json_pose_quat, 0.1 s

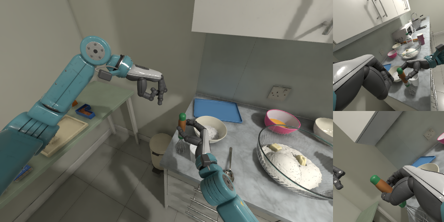R 465 27 187, 50 86 -2, 86 -50 2, 23, tips 15 33 123, 21 70 126, 5 70 126. L 463 113 292, -10 -31 -95, -55 81 -20, 0, tips 21 -44 80, 17 -47 124, 6 -44 75. Base. Head 12 41. Camera 122 18 557, 74 15 -66, 20 -98 0
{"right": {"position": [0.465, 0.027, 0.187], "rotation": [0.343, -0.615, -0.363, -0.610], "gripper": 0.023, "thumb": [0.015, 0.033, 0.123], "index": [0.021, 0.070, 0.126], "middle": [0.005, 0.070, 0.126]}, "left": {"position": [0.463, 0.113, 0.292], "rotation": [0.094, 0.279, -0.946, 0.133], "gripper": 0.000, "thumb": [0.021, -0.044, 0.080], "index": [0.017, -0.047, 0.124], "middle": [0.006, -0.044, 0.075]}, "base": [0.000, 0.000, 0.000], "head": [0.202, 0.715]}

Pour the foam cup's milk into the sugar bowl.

{"right": {"position": [0.465, 0.027, 0.227], "rotation": [0.339, -0.614, -0.361, -0.615], "gripper": 0.008, "thumb": [0.016, 0.058, 0.112], "index": [0.020, 0.053, 0.121], "middle": [0.005, 0.060, 0.123]}, "left": {"position": [0.457, 0.132, 0.275], "rotation": [0.140, 0.381, -0.889, 0.210], "thumb": [0.021, -0.045, 0.080], "index": [0.017, -0.046, 0.124]}}
